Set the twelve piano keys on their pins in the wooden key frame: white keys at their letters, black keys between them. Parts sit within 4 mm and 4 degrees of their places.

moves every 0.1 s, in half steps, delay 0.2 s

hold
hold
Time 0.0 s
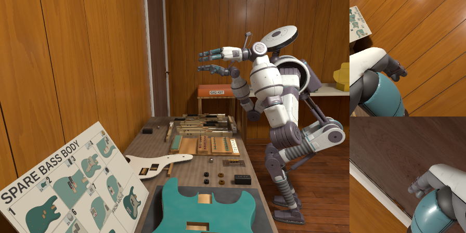C516 R563550745423508437436480575119t521486652i530630654m506630655e677651779 L546514580417514554555501584119t521513652i530370654m506370654e630607523

Li501500500m501500500
Li503500500m502500500
Li503500500m503500500
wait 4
L497502501498500499500i501501501
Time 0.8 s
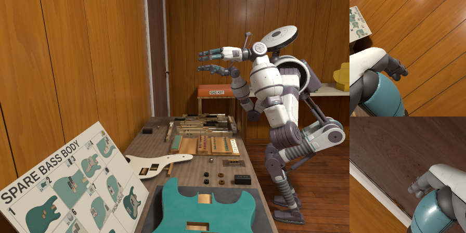C516 R563550745423508437436480575119t521486652i530630654m506630655e677651779 L546514580417514554555501584119t521514652i533371654m509370654e630607523

L486514503492504494500t500497501i501506501m500504500
L469526506482510490500t500493501i500510501m500507500
L455538508474514485500t500490501i500511500m500510500
L449544511468514483500t500489500m500511500
L442548513465516481500t500490500i500505499m500511500
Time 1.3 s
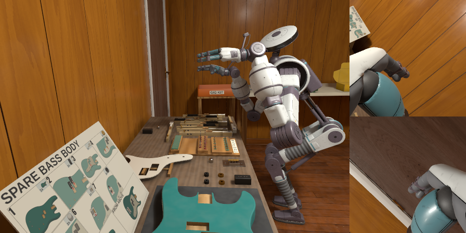C516 R563550745423508437436480575119t521486652i530630654m506630655e677651779 L543516580419520555557505582114t521511653i534378656m509374654e630606522

L438552516463518479500t500490500i500507500m500511500
L434558515460518477500t500490500i500509500m500511500
L431560515458520476500t500489500i500511500m500511500
L429560519458520476500t500489500i500511500m500511500
L429560519458520476500t500489500i500511500m500510500
